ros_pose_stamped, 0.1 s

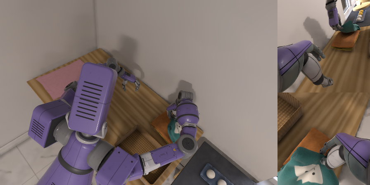R 582 -269 915, -11 -50 -86, 19 84 -51, 0, tips 15 44 122, 27 56 125, 5 56 125, -13 50 121. L 575 78 963, -4 -20 -98, -55 82 -15, 64, tips 15 -7 124, 21 -86 125, 4 -87 125, -13 -87 121. Base. Camera -109 -281 1888, 58 25 -77, 53 -83 13
right_pose: {position: {x: 0.5818, y: -0.2685, z: 0.9146}, orientation: {x: -0.108, y: -0.959, z: 0.262, w: 0.026}}
right_gripper: {position: 0.0000}
right_thumb: {thumb_x: 0.0147, thumb_y: 0.0442, thumb_z: 0.1219}
right_index: {index_x: 0.0271, index_y: 0.0557, index_z: 0.1251}
right_middle: {middle_x: 0.0045, middle_y: 0.0563, middle_z: 0.1252}
right_ring: {ring_x: -0.0129, ring_y: 0.0498, ring_z: 0.1213}
left_pose: {position: {x: 0.5753, y: 0.0779, z: 0.9627}, orientation: {x: 0.286, y: -0.953, z: 0.091, w: 0.049}}
left_gripper: {position: 0.0644}
left_thumb: {thumb_x: 0.0154, thumb_y: -0.0072, thumb_z: 0.1244}
left_index: {index_x: 0.0215, index_y: -0.0865, index_z: 0.1250}
left_middle: {middle_x: 0.0037, middle_y: -0.0866, middle_z: 0.1251}
left_ring: {ring_x: -0.0129, ring_y: -0.0874, ring_z: 0.1213}
base: {forward: 0.0000, left: 0.0000, turn_left: 0.000}

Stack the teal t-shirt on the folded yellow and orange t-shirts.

right_pose: {position: {x: 0.5830, y: -0.2612, z: 0.9098}, orientation: {x: -0.103, y: -0.957, z: 0.268, w: 0.025}}
right_thumb: {thumb_x: 0.0196, thumb_y: 0.0720, thumb_z: 0.1067}
right_index: {index_x: 0.0196, index_y: 0.0369, index_z: 0.1161}
right_middle: {middle_x: 0.0049, middle_y: 0.0453, middle_z: 0.1198}
right_ring: {ring_x: -0.0128, ring_y: 0.0496, ring_z: 0.1213}
left_pose: {position: {x: 0.5754, y: 0.0781, z: 0.9626}, orientation: {x: 0.286, y: -0.953, z: 0.091, w: 0.049}}
left_gripper: {position: 0.0645}
left_thumb: {thumb_x: 0.0153, thumb_y: -0.0069, thumb_z: 0.1244}
left_index: {index_x: 0.0214, index_y: -0.0867, index_z: 0.1249}
left_middle: {middle_x: 0.0037, middle_y: -0.0868, middle_z: 0.1251}
left_ring: {ring_x: -0.0129, ring_y: -0.0876, ring_z: 0.1213}
base: {forward: 0.0000, left: 0.0002, turn_left: 0.000}
